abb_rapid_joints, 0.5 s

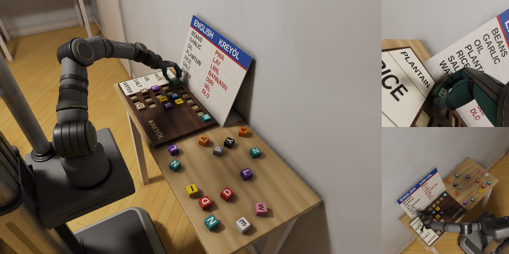R joints -73 51 -39 80 -27 33 68, 527 338 48, 21 -19 -96, 98 3 20, 25, tips 14 20 105, 18 58 106, 4 59 105. Torso joints 468. Base. Camera 102 -632 755, 34 64 -69, 88 -47 0
MoveAbsJ [-73.2,50.6,-38.6,80.0,-26.6,33.4,68.3], vmax, fine, tool0;
g_MoveTo 25.5;
Set_thumb [14.0,20.1,104.8];
Set_index [17.6,57.9,105.6];
Set_middle [3.9,58.5,105.3];
Set_torso [468.0];
Set_base [0.0,0.0,0.0];

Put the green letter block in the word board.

MoveAbsJ [-62.4,46.2,-28.8,79.6,-19.3,31.2,59.4], vmax, fine, tool0;
g_MoveTo 11.0;
Set_thumb [14.0,32.2,101.8];
Set_index [17.5,49.7,103.5];
Set_middle [2.9,55.6,103.2];
Set_base [0.0,-0.1,0.0];
